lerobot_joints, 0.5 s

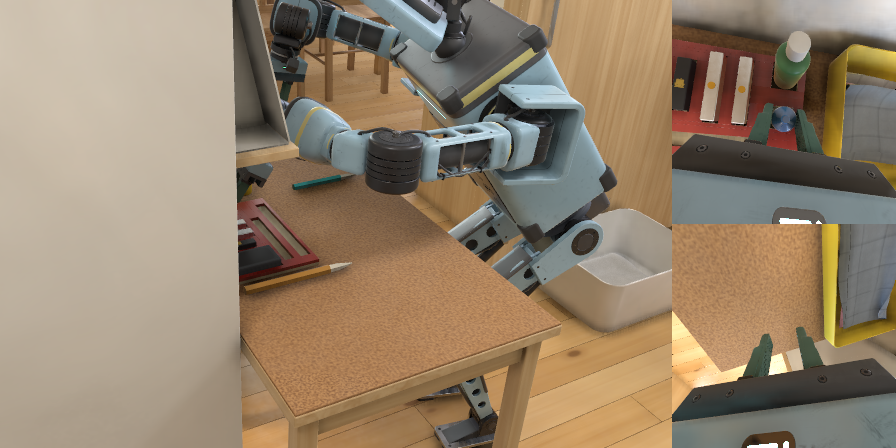R joints 138 42 -82 112 -88 99 -34, 517 -181 129, 21 -2 -98, 95 24 20, 35. L joints 130 24 -94 90 -118 79 78, 669 108 39, 53 7 -84, 14 -99 1, 31. Torso joints 251. Base. Camera 845 1503 796, -25 -83 -50, -96 26 4
{"right_j1.pos": 137.6, "right_j2.pos": 41.7, "right_j3.pos": -81.5, "right_j4.pos": 111.7, "right_j5.pos": -88.3, "right_j6.pos": 98.8, "right_j7.pos": -33.9, "right_grip.pos": 31, "left_j1.pos": 130.4, "left_j2.pos": 24.3, "left_j3.pos": -94.3, "left_j4.pos": 90.4, "left_j5.pos": -118.2, "left_j6.pos": 79.0, "left_j7.pos": 78.2, "left_grip.pos": 28, "t1.pos": 251.0, "forward.pos": 0.0, "left.pos": 0.0, "turn_left.pos": 0.0}

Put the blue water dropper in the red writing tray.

{"right_j1.pos": 137.6, "right_j2.pos": 41.7, "right_j3.pos": -81.5, "right_j4.pos": 111.7, "right_j5.pos": -88.3, "right_j6.pos": 98.8, "right_j7.pos": -33.9, "right_grip.pos": 31, "left_j1.pos": 130.3, "left_j2.pos": 24.2, "left_j3.pos": -94.3, "left_j4.pos": 90.0, "left_j5.pos": -118.2, "left_j6.pos": 78.8, "left_j7.pos": 77.8, "left_grip.pos": 25, "t1.pos": 251.0, "forward.pos": 0.0, "left.pos": 0.2, "turn_left.pos": 0.0}
